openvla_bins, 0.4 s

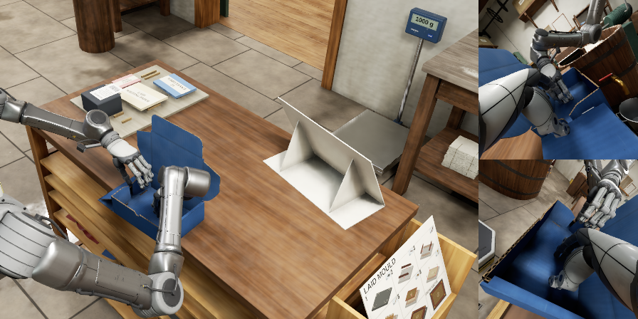R -228 183 1627, -5 77 63, -76 -44 48, 43, tips 14 21 134, 25 80 136, 7 80 135, -12 81 131. L -334 75 1656, 31 88 35, -72 -2 69, 70, tips 11 -6 134, 25 -93 135, 7 -92 135, -11 -94 131. Base. Camera 1189, 5 -78 -63

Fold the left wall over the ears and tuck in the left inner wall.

128 128 128 128 128 128 98 128 128 128 129 129 127 128 128 128 128 128 128 129 115 118 128 128 128 165 128 127 128 128 128 128 128 128 128 128 128 128 128 128 128
